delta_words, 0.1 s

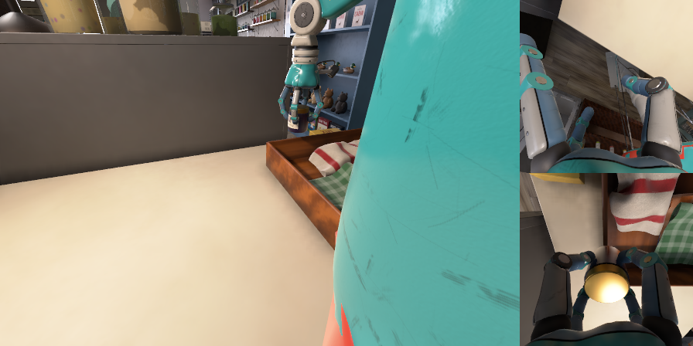R 105 158 549, 0 100 0, -42 0 -91, 48, tips 0 -29 123, 30 0 123, 0 32 123, -31 0 123. L -338 67 -124, 1 100 1, -10 0 100, 58, tips 0 35 123, 97 0 108, 0 -36 123, -96 0 108. Base. Head -59 31. Camera 294, 0 52 85, 100 0 0

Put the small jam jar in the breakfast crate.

R left 1 up 2 near 21 tipaway 0 close 15t500515494i481500493m500479492r521500492 L right 0t500500500i499500500m500500500r501500500 B500500500
